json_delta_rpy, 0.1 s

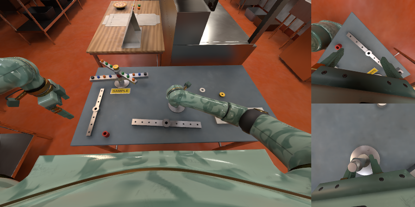R 448 -148 56, 41 -25 -88, -51 -86 0, 37. L 353 394 187, 1 -2 -100, 87 50 0, 110. Base. Camera 101 -2 617, 51 -1 -86, -3 -100 0

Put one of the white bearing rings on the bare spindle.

{"right": {"position": {"x": -0.7, "y": 0.0, "z": -0.7}, "grip": 0.48}}
